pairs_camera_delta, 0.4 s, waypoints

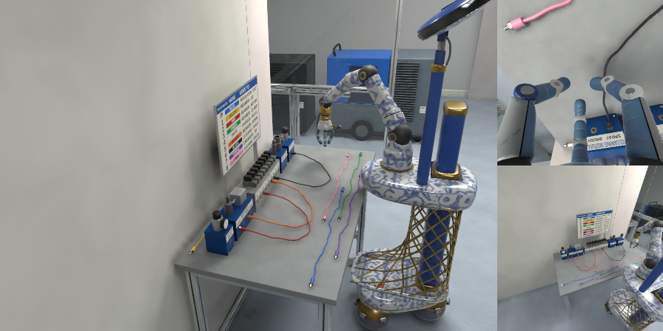R 453 -135 2389, 7 89 44, -93 22 -30, 33, tips 0 -25 146, 21 12 146, -22 13 147. Base. Camera 1928, -7 -89 -45

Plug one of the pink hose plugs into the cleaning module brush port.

position x=+0 y=+0 z=-1 rotation rx=+0.1 ry=+0.0 rz=+0.0 grip=-1 thumb thumb_x=+0 thumb_y=+0 thumb_z=+0 index index_x=+0 index_y=+0 index_z=+0 middle middle_x=+0 middle_y=+0 middle_z=+0 | base forward=+0 left=-10 turn_left=+0.0
